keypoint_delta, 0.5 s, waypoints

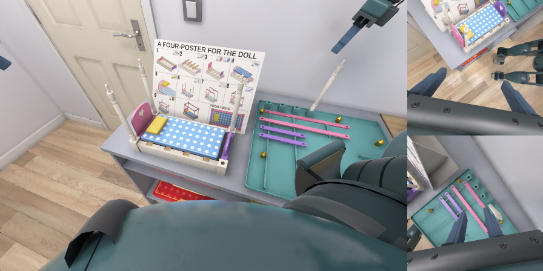R 410 192 520, -19 97 16, 68 1 74, 34. L -366 141 250, 41 90 18, 39 0 -92, 110. Base. Head -27 49. Camera 494, 0 76 65, 100 0 0

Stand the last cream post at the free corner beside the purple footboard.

R559517521501500507508499501 L500500500500500499501499499 E501500
